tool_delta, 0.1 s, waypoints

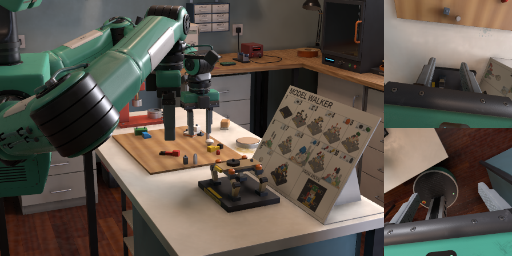R -50 315 1085, 0 100 0, 7 0 -100, 110. L 20 480 1604, 0 100 -1, 94 0 33, 46. Base. Camera 1425, 0 28 96, 100 1 0

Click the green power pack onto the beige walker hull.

R500500500500500500500 L602483499501500503500 B500500499
